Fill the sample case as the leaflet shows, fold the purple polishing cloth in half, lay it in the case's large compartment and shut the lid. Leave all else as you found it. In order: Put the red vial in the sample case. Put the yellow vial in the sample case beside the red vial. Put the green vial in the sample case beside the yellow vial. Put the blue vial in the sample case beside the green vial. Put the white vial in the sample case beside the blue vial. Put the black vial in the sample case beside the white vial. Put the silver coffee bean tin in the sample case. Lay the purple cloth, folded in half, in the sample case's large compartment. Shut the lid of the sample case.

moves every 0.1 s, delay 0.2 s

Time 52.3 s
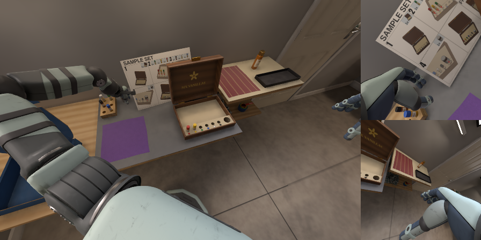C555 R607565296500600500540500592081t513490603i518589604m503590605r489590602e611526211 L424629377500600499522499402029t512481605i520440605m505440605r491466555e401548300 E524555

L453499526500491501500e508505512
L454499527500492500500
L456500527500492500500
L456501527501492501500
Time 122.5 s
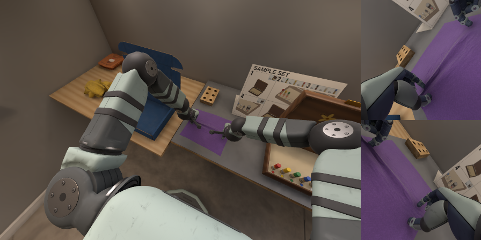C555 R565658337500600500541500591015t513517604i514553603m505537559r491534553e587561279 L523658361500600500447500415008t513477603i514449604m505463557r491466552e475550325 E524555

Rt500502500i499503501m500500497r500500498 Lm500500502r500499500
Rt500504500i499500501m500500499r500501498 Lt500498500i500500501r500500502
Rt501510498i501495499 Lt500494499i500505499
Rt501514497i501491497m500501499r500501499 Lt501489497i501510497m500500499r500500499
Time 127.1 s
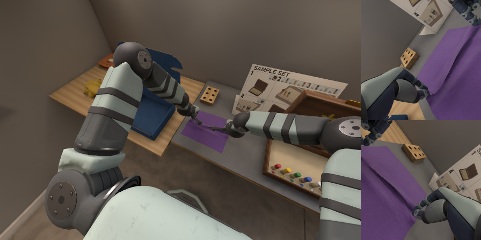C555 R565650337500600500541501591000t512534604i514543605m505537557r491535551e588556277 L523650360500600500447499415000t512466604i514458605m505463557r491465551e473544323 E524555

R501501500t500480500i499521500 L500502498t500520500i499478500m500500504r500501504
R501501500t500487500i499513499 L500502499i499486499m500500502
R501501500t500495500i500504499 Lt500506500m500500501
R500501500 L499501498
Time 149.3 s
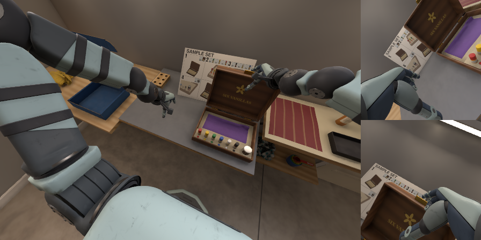C555 R576583362474585546539466586061t512490603i513589604m505537562r491534555e605538254 L490613348500600500453500412061t512511603i513411604m505464562r492466555e437514299 E524555

R500499498
hold
hold
hold
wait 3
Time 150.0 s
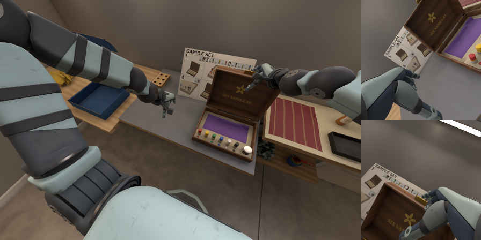C555 R576583361474585546539466586061t512490603i513589604m505537562r491534555e605538254 L490613347500600500453500412061t512511603i513411604m505464562r492466555e437514299 E524555

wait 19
Rm500500501
Ri502500500m500501511r500499505
Ri503500500m499510529r499502524
Ri504500500m498536539r498526543
Ri503500500m499545530r498550540
Rm500540514r499549522
Rm500523502r499533504
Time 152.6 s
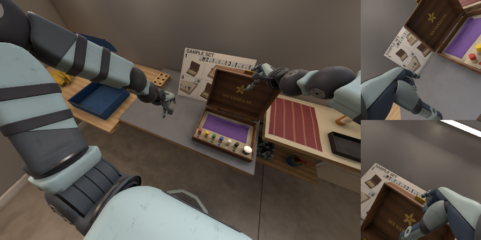C555 R576583361474585546539466586066t512490603i516589604m504547592r491536581e605538254 L490613347500600500453500412061t512511603i513411604m505464562r492466555e437514299 E524555

Rm500511499r500515498
Rm500505499
R500500499m500502500
R504502508
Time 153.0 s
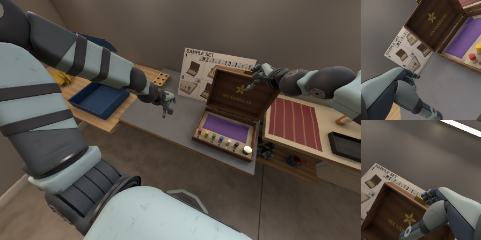C555 R576583361474585546539466586081t512490603i517589604m504589605r489588602e605538254 L490613347500600500453500412061t512511603i513411604m505464562r492466555e437514299 E524555

R509505520
R514508532
R518511540
R515518533
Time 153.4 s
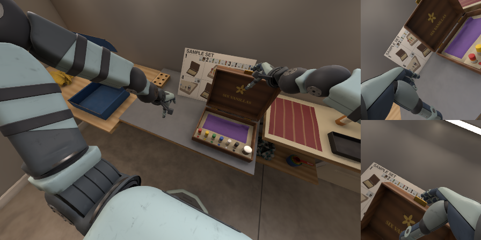C555 R578584366474585546539466586081t512490603i517589604m504590605r489590602e604540257 L490613348500600500453500412061t512511603i513411604m505464562r492466555e437514299 E524555

R510525520
R504526507
R500523497500500501500t500505501i500496501m500499500r500498500
R493509483499499501500t500509501i500491501m500495500r500495500
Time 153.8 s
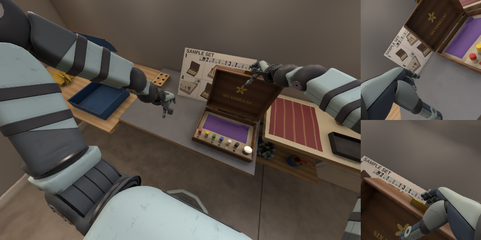C555 R584592380474585545538466586081t512490603i517589604m504590605r489590602e598547266 L490614347500600500453500412061t512511603i513411604m505464562r492466555e437514298 E524555

R487493470498499501500t500508501r500494500
R483487462496498501500t500505501i500496502m500495500r500500501e515486478
R482487460496497502500m500495500r500502500e514487478
R484490464496497502500t500503500i500496501m500499500r500499500e511488479
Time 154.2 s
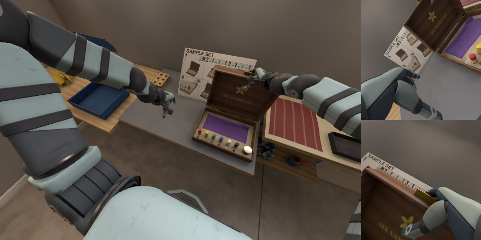C555 R582596374473586544538467587076t512497604i518585604m504586605r490585602e601547263 L490613347500600500453500412061t512511603i513411604m505464562r492466555e437514298 E524555

R486494468497498501500t500507501i500491501m500500501r500500499
R487498471497499501500t500512501i500490501m500499501r500499500
R487500473497499501500t500498500i500498500m500497500r500495500
R488504474498498501500
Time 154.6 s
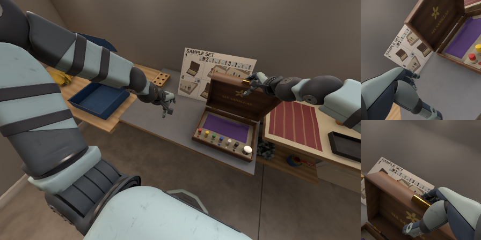C555 R575592359470587539536473589069t512501605i517582606m504583605r490585602e607542255 L490613347500600500453500412061t512511603i513411604m505464562r492466555e437514299 E524555

R488507474498498501500i500502499m500498499
R487513472500498500500m500499500
R486518469504498499500
R485523468508497497500e514517489
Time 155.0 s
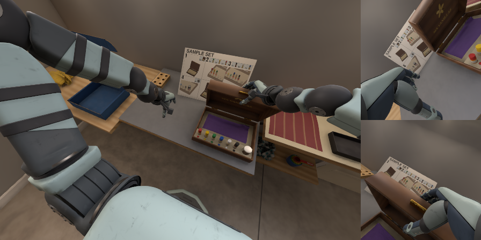C555 R569594348468588535534477591067t512500605i518579606m504580605r490581602e610540249 L490613347500600500453500412061t512511603i513411604m505464562r492466555e437514299 E524555

R485525468511497495500e515523491
R485528469512497494500e515529494
R486530472512497495500
R488528477511498495500
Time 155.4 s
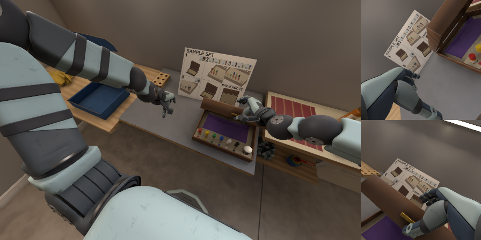C555 R563604335470585543529466589069t513498604i518579605m504580605r490580602e615546244 L490613347500600500453500412061t512511603i513411604m505464562r492466555e437514299 E524555

R491524483510499496500e511550496
R492522486509499496500t500502500e507560496
R493523486509498496500e502566497
R494525487510498495500e494562500
